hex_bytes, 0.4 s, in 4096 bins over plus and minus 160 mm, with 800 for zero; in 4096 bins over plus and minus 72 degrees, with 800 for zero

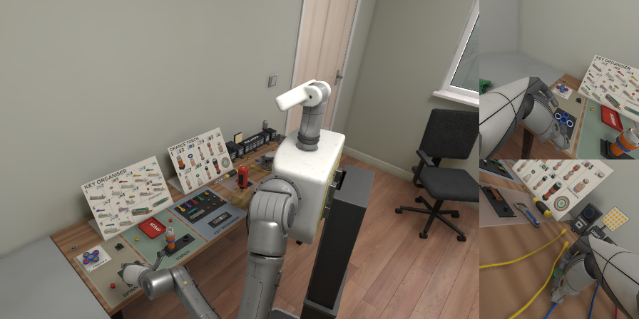R 235 1149 1711, -3 100 1, -95 -3 32, 9, tips 17 32 122, 18 69 123, 7 47 75, -11 44 68. L -319 1000 814, 1 65 76, 100 0 -1, 24, tips 15 -23 122, 17 -79 124, 7 -47 80, -11 -43 71. Base. Camera 1152, 3 53 85, 100 -5 0

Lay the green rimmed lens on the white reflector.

7FD7FD6FD800800800FFF80280D7F88008008008018077D58008017E2804801803800800800C49800800800800800800800800800800800800800800800
